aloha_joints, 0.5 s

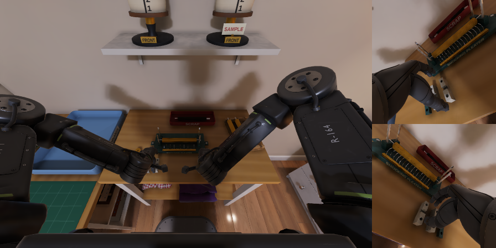R joints 101 16 -135 135 36 -80 140, 367 -69 56, 0 0 -100, 100 -10 0, 34, tips 12 16 104, 20 62 105, 5 63 105, -9 34 56, -18 33 50. L joints 95 40 -134 140 24 -80 123, 372 143 55, 0 0 -100, -100 -10 0, 74, tips 13 4 104, 20 -82 106, 5 -83 106, -8 -34 56, -18 -33 50. Torso joints 719. Base. Head 0 49. Camera 132 1 587, 66 0 -75, 0 -100 0
[1.660, 0.707, -2.337, 2.451, 0.422, -1.397, 2.155, 0.92, 0.013, 0.004, 0.104, 0.020, -0.082, 0.106, 0.005, -0.083, 0.106, -0.008, -0.034, 0.056, -0.018, -0.033, 0.050, 1.763, 0.286, -2.362, 2.363, 0.634, -1.398, 2.449, 0.42, 0.012, 0.016, 0.104, 0.020, 0.062, 0.105, 0.005, 0.063, 0.105, -0.009, 0.034, 0.056, -0.018, 0.033, 0.050, 0.719, 0.000, 0.000, 0.000, 0.002, 0.852]

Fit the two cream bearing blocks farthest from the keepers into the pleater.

[1.583, 0.690, -2.362, 2.389, 0.340, -1.374, 2.170, 0.92, 0.013, 0.004, 0.104, 0.020, -0.083, 0.105, 0.005, -0.083, 0.106, -0.008, -0.034, 0.056, -0.018, -0.032, 0.050, 1.684, 0.257, -2.415, 2.303, 0.545, -1.394, 2.479, 0.91, 0.013, -0.004, 0.105, 0.020, 0.083, 0.106, 0.005, 0.083, 0.105, -0.009, 0.033, 0.055, -0.018, 0.033, 0.050, 0.719, 0.000, 0.000, 0.000, 0.004, 0.851]
